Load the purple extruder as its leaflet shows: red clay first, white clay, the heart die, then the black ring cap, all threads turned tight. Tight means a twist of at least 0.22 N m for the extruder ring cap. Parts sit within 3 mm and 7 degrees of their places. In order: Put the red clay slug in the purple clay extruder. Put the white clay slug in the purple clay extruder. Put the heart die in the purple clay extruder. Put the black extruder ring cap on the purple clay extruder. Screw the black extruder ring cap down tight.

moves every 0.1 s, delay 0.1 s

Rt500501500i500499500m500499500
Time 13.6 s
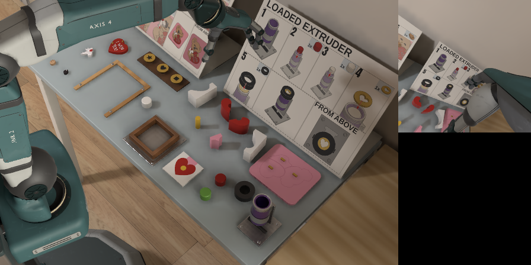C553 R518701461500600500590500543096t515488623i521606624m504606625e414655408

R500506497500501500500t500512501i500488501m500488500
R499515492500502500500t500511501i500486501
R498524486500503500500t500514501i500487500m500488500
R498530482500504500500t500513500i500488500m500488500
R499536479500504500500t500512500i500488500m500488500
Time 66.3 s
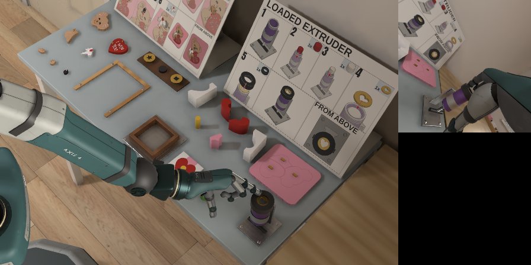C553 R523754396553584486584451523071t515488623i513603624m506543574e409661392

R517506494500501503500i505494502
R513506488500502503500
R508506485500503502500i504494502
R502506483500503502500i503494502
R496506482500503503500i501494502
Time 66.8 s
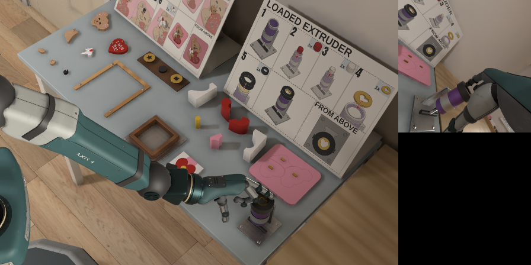C553 R529755391553583484584450520072t515488623i518606624m506543574e414663390

R490506483500503503500i500493502
R485505487i500491503
R481504493i500490503
R480504500i499489503
R483504506500499502500i499488503
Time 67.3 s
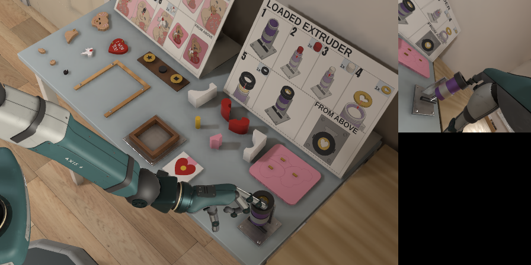C553 R522755387552584483585451517073t515488623i518609623m506543574e410661389

R487504511500498502500i498488503
R492504514500497502500i499487504
R498503516500497502500
R505504517500497502500i502487504
R510504515500497502500i503487503
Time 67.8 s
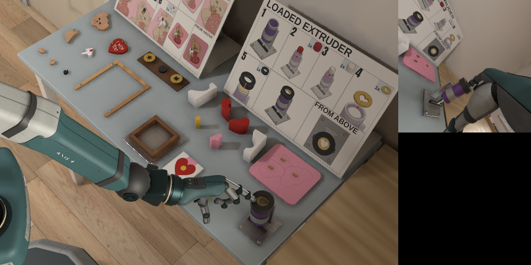C553 R518755393553584485584451521072t515488623i513605623m506543574e407660391

R515505511i504488503
R519506507i505490503
R520507502
R519508495499501504500i505493502
R515509488500502504500i506493502
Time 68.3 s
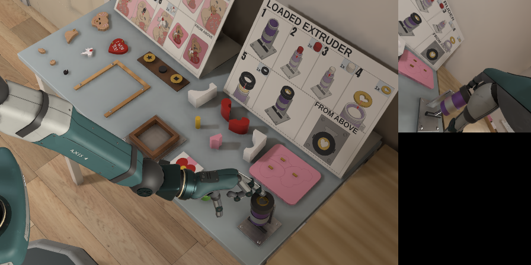C553 R527754396554583486583450523068t515488623i514598626m506543574e413662391

R511509486500503504500
R506509489i503492502
hold
Ri501491502
Rt501499500
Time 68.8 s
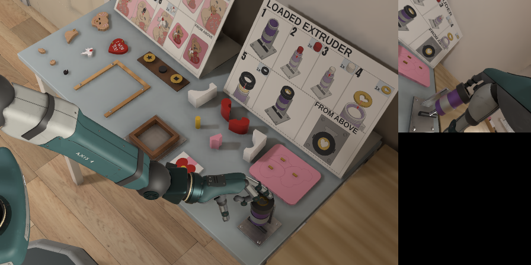C553 R529754393554583485584450521068t515488623i519599626m506543574e414663391

Rt500499500
R503508495t500512502i497492502
R505500495499500508500t500517501i496497500
R507493496498500511500i496499500
R509490497497499515500t500504500
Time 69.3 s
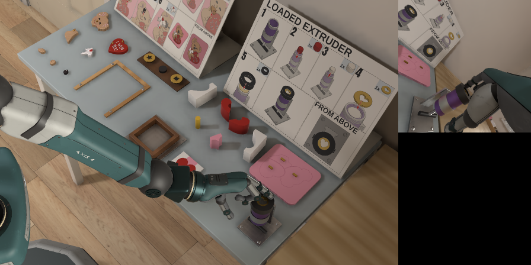C553 R530752393548586484587456522053t516503624i516598626m506543574e413662391

R509488499497498517500t499507501i499487501m500500499
R509488502497498517500t501520500i501474500m500500497
R509490503497497517500t501532497i502464497
R509492504497496516500t502530494i502470494m500500497
R508495504497497515500t499485500i499508499m500500503
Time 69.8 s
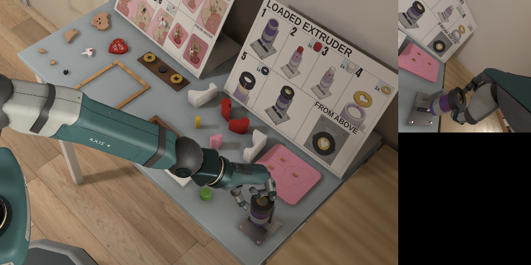C553 R534748393524595480594482528021t516525624i515578627m506543571e415663391

R507497504498497512500t499479500i500512498
R506501504498498509500t499477500i500515499
R504508502499498505500t500491500i500506500
R502511500t500499500i500499500
R501507500500500501500t500503500
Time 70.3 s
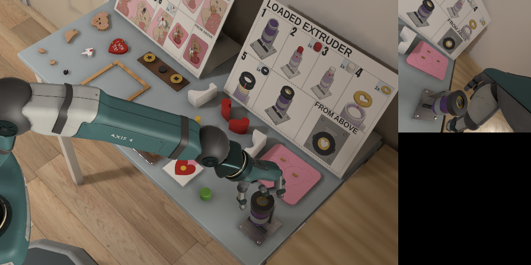C553 R536749395508597478595500532049t515503624i515590625m506543574e422667392

R500503500t500503500
hold
hold
Rt500504500i500494500
Rt500504500
Rt500504500i500494500
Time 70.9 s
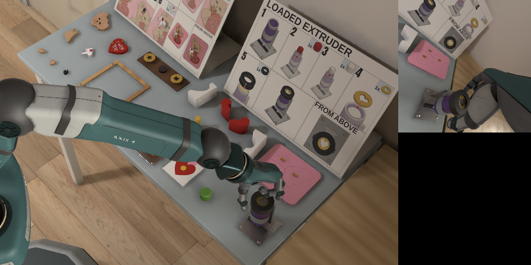C553 R536750395507597478595500532043t515507624i515586625m506543574e423668392

Rt500504500i500495500
Rt500504500i500495500
Rt500504500i500495500
Rt500504500i500501500
Rt500504500
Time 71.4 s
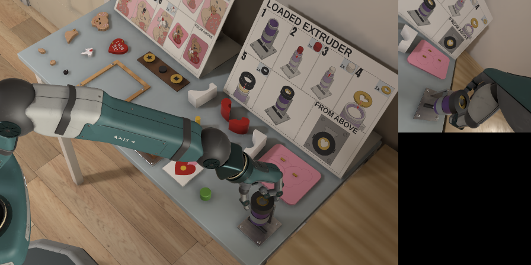C553 R536750395507597478595500532033t515513624i515579625m506543574e423668392

Rt500499500
Rt501507499i501490499m500500499
Rt501516498i502482498m500500497
Rt502522496i503477496
R500499500501501500500m500500497
R500499499504506501500t501523495i502477495m500500497
R500499499507510502500m500500497
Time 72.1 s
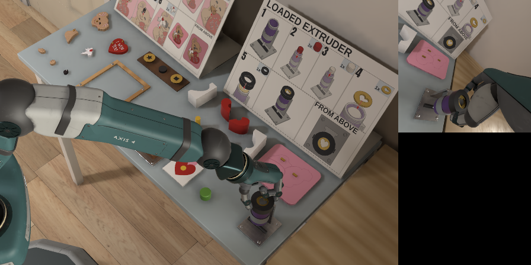C553 R536750395507597479595500530029t515516624i516577625m506544571e423668392

R501499499509513502500m500500497
R501499498510514502500
R501499497510515501500t506522495m500500497
R500499496510515501500
R500499496510515501500t509523496m500500497
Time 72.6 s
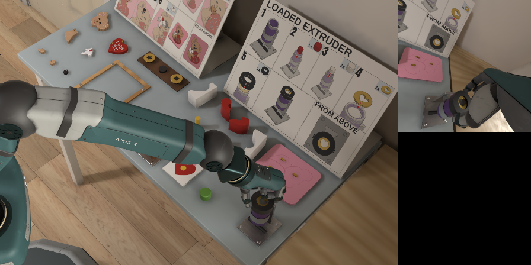C553 R537750395500600497600500504029t510517624i516577625m506544566e424668391

R500500496510515500500
R499500496511515499500t511523496m500501498
R499500495511515499500
R499500495511515498500
R498500495511515497500t513522495m500501499
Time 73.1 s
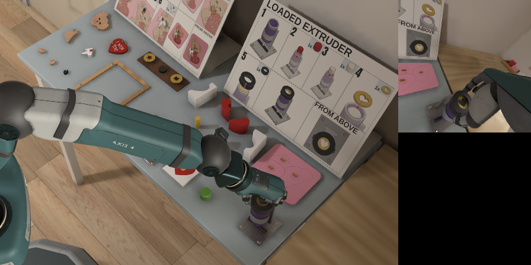C553 R537750395504599516597500477028t509517624i517576625m506545564e423667390

R498500495511515497500t514522495
R498500494510514497500
R498500494509512497500t516522496
R498500494507509497500
R498500495504506498500
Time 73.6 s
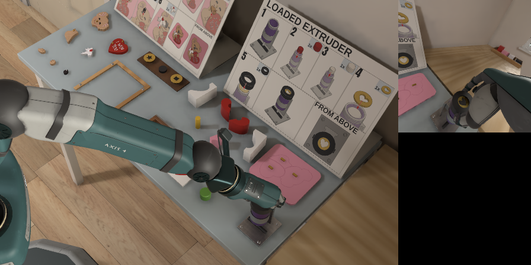C553 R537750395514594530591500458028t512518624i517577625m506545563e421666390

R498500494
Rt509520496
hold
Rt506514498i499484497
Rt502504500i500495500
Rt500499500i500501500
Rt500497500i500503500
R499500495t500494500i500505500m500500501
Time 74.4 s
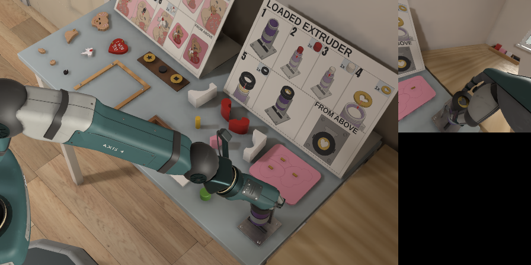C553 R536750395516594532590500456030t516517624i518579626m506545563e420666390

Rt499480499i499518499m500499505
Rt499479499i498520499m500499506
Rt500486500i498511500m500500506
Rt500496500i499502500m500500506
Rm500499505
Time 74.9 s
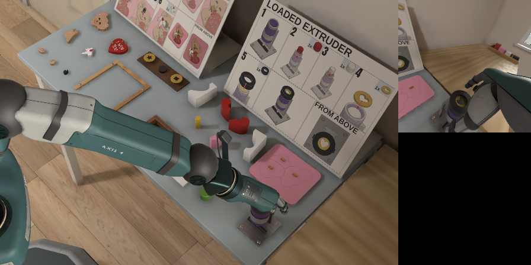C553 R536750394516594532589500455060t515496624i516598626m506545570e420666389

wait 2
Rm500500501
R500499500
R500497500
R500488500
R499479500499499500500
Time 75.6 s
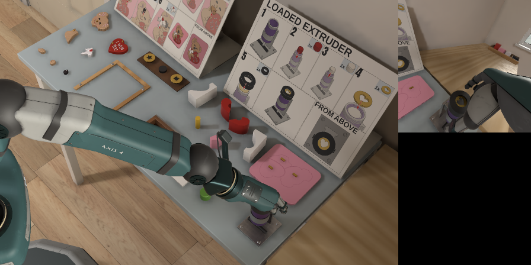C553 R536750394516594532589500455058t515497624i516597625m506544574e420666389

R496471500497497501500
R491468500495494502500
R487472501492490502500
R484478502490487502500
R483484502489486503500
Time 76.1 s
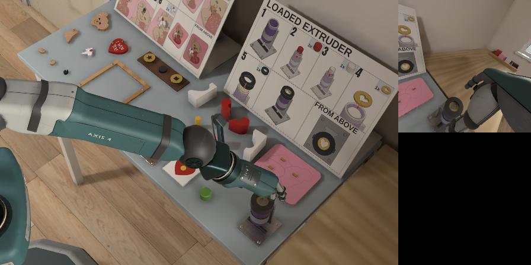C553 R533736394512596526593498463059t515497624i516597625m506544574e413662390

R483486501490487503500
R484488501490488503500
R485489502491488503500
R487490502492489502500
R489491501494491502500
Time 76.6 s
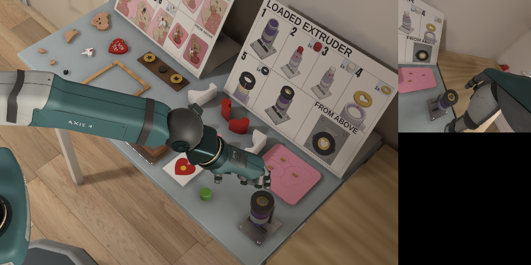C553 R523728394503600509599498487059t515497624i516597625m506544574e406659390

R491493501495493502500
R493495501496494501500
hold
hold
R500500500500500501500
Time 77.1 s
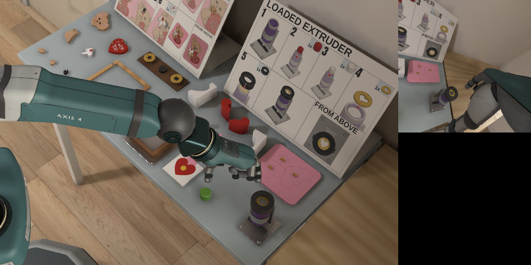C553 R519725394501600500600499499059t515497624i516597625m506544574e402658391

hold
hold
hold
hold
hold
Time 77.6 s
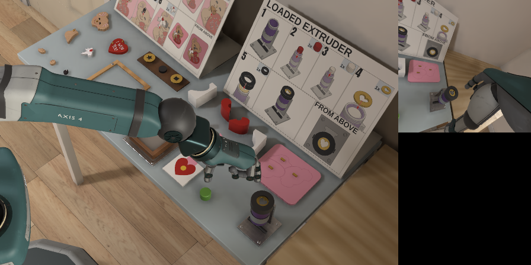C553 R519725394500600500600500499059t515497624i516597625m506544574e403658391

hold
hold
hold
hold
hold
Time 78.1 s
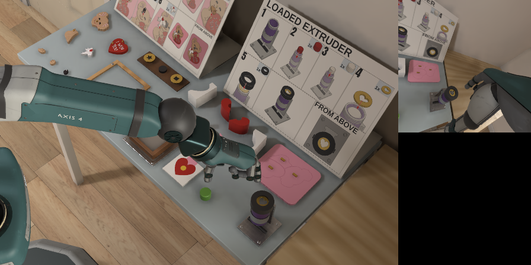C553 R519725394500600500600500499059t515497624i516597625m506544574e403658391

done
